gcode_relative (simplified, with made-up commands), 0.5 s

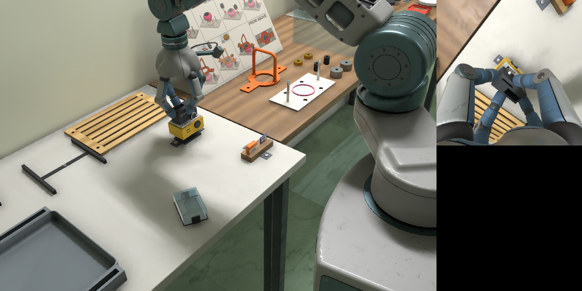R 630 -160 96, -1 0 -100, 18 98 0, 56, tips 0 -37 157, 22 0 156, 0 38 157, -22 0 156. Base. Camera 41 560 648, 45 -66 -60, -85 -53 -6

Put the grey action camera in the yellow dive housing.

G91 G1 X-0.6 Y0.5 Z-19.1 A0.0 B0.0 C0.0 S40.9
